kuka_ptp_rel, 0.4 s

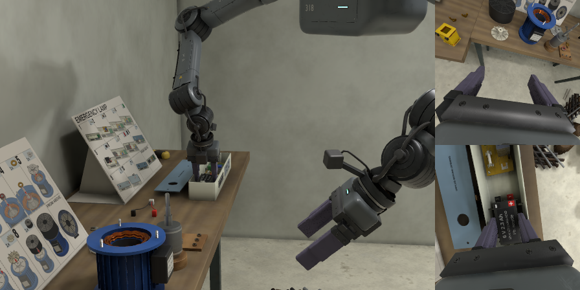R joints 58 51 -114 98 -65 -29 85, 254 -378 874, -20 -29 -94, -82 57 0, 46. L joints -8 66 -10 85 -41 15 -134, 466 464 1012, 54 -48 -69, -58 -81 11, 94. Torso joints 630. Base. Camera 974 1170 1383, -43 -87 -23, -90 44 -2

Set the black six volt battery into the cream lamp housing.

R: PTP_REL {A1 -0.48, A2 -0.32, A3 -0.04, A4 -0.76, A5 0.73, A6 -0.02, A7 -0.52}
R: GRIP(35.6)
